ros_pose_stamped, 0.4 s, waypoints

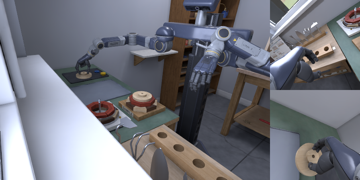R 453 -632 99, 0 -1 -100, 74 -67 0, 41, tips 15 19 124, 24 75 125, 6 76 125, -10 43 56, -22 42 51. L 412 191 235, 0 0 -100, -100 0 0, 30, tips 15 -24 124, 24 -69 125, 7 -70 125, -10 -40 66, -22 -39 59. Base. Camera 1125 443 533, -69 -59 -42, -66 75 4
right_pose: {position: {x: 0.4531, y: -0.6317, z: 0.0994}, orientation: {x: 0.915, y: 0.404, z: -0.003, w: 0.004}}
right_gripper: {position: 0.0415}
right_thumb: {thumb_x: 0.0147, thumb_y: 0.0188, thumb_z: 0.1242}
right_index: {index_x: 0.0241, index_y: 0.0750, index_z: 0.1254}
right_middle: {middle_x: 0.0064, middle_y: 0.0756, middle_z: 0.1251}
right_ring: {ring_x: -0.0096, ring_y: 0.0426, ring_z: 0.0560}
right_little: {little_x: -0.0218, little_y: 0.0419, little_z: 0.0509}
left_pose: {position: {x: 0.4124, y: 0.1907, z: 0.2347}, orientation: {x: 0.706, y: -0.708, z: 0.000, w: 0.000}}
left_gripper: {position: 0.0302}
left_thumb: {thumb_x: 0.0149, thumb_y: -0.0244, thumb_z: 0.1245}
left_index: {index_x: 0.0240, index_y: -0.0695, index_z: 0.1251}
left_middle: {middle_x: 0.0068, middle_y: -0.0698, middle_z: 0.1252}
left_ring: {ring_x: -0.0099, ring_y: -0.0401, ring_z: 0.0662}
left_little: {little_x: -0.0216, little_y: -0.0391, little_z: 0.0593}
base: {forward: 0.0000, left: 0.0000, turn_left: 0.000}

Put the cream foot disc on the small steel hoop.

right_pose: {position: {x: 0.5155, y: -0.4972, z: 0.1278}, orientation: {x: 0.915, y: 0.404, z: -0.002, w: 0.002}}
right_gripper: {position: 0.0266}
right_thumb: {thumb_x: 0.0187, thumb_y: 0.0555, thumb_z: 0.1117}
right_index: {index_x: 0.0218, index_y: 0.0554, index_z: 0.1204}
right_middle: {middle_x: 0.0057, middle_y: 0.0571, middle_z: 0.1191}
right_ring: {ring_x: -0.0102, ring_y: 0.0421, ring_z: 0.0562}
right_little: {little_x: -0.0215, little_y: 0.0419, little_z: 0.0509}
left_pose: {position: {x: 0.4126, y: 0.1909, z: 0.2347}, orientation: {x: 0.706, y: -0.708, z: 0.000, w: 0.000}}
left_gripper: {position: 0.0303}
left_thumb: {thumb_x: 0.0148, thumb_y: -0.0248, thumb_z: 0.1243}
left_index: {index_x: 0.0239, index_y: -0.0695, index_z: 0.1251}
left_ring: {ring_x: -0.0099, ring_y: -0.0403, ring_z: 0.0664}
left_little: {little_x: -0.0209, little_y: -0.0391, little_z: 0.0592}
